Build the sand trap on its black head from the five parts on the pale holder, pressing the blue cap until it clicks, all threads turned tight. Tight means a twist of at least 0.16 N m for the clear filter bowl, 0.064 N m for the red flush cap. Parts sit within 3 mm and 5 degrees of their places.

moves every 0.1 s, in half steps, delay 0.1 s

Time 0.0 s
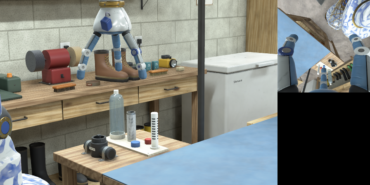C511 R487539517499600500417499556142t500418647i571541647m429541647e417482478

hold
R500494500
R500480500e500482500
R500466500e500464500
R500464500e500458500
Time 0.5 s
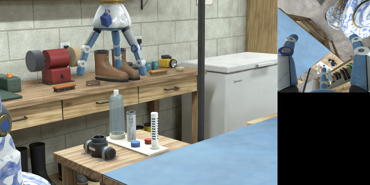C511 R487535517499600500417499556142t500418647i571541647m429541647e417479478

R500470500e500466500
hold
R500496500
hold
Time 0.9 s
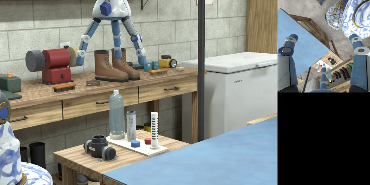C511 R487531517499600500417499556142t500418647i571541647m429541647e417474478

hold
hold
B502502498
B507510491
B514522481
